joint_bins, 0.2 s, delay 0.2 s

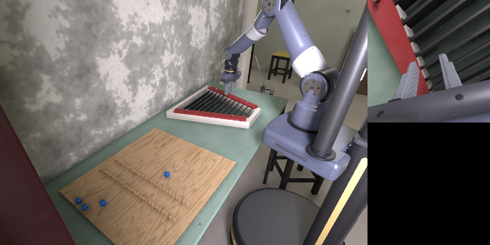R joints 5 50 81 0 49 -5, 552 -45 97, 0 0 -100, 0 100 0, 34. Torso joints 529. Base. Camera -247 852 615, 70 -49 -53, -59 -81 -3

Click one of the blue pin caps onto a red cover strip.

108 122 141 128 121 148 79 128 128 128 128
